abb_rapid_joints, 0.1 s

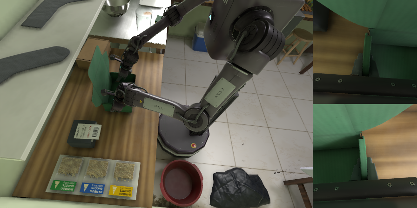R joints 37 16 -62 69 -33 -56 90, 569 -46 32, 42 0 -91, -1 -100 0, 9. L joints 23 28 -40 77 -33 -52 71, 572 180 31, 42 0 -91, 0 -100 0, 9. Torso joints 878. Base. Camera 396 626 824, -8 -53 -85, -100 -1 10
T_ROB_R: MoveAbsJ [37.0,16.3,-61.6,68.8,-33.3,-55.6,90.1], vmax, fine, tool0;
T_ROB_R: g_MoveTo 8.5;
T_ROB_L: MoveAbsJ [23.4,27.6,-40.1,77.1,-33.2,-52.4,71.2], vmax, fine, tool0;
T_ROB_L: g_MoveTo 8.8;
Set_torso [877.5];
Set_base [0.0,0.0,0.0];

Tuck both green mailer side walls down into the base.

T_ROB_R: MoveAbsJ [37.1,16.2,-61.6,68.8,-33.4,-55.7,90.0], vmax, fine, tool0;
T_ROB_R: g_MoveTo 5.8;
T_ROB_L: g_MoveTo 6.1;
Set_base [0.3,0.0,0.0];
